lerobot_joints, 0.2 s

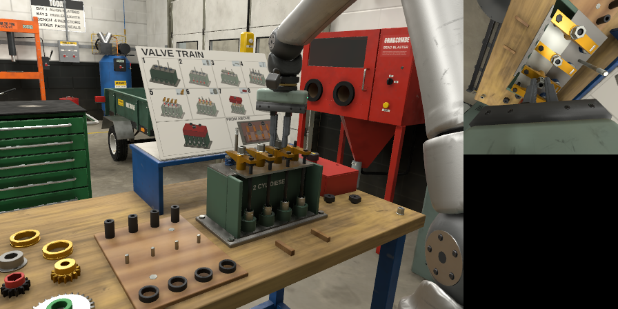R joints 30 24 14 92 -6 65 -143, 540 -173 190, 0 0 -100, 78 62 0, 16. Torso joints 460. Base. Camera -55 367 366, 80 -54 -26, -55 -83 4
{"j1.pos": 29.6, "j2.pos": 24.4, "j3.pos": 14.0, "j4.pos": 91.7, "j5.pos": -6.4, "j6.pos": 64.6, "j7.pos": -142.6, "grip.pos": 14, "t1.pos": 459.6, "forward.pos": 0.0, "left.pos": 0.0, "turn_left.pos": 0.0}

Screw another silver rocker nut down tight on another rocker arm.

{"j1.pos": 24.9, "j2.pos": 24.0, "j3.pos": 7.7, "j4.pos": 91.7, "j5.pos": -3.5, "j6.pos": 64.5, "j7.pos": -122.4, "grip.pos": 0, "t1.pos": 459.7, "forward.pos": 0.0, "left.pos": -0.1, "turn_left.pos": 0.0}
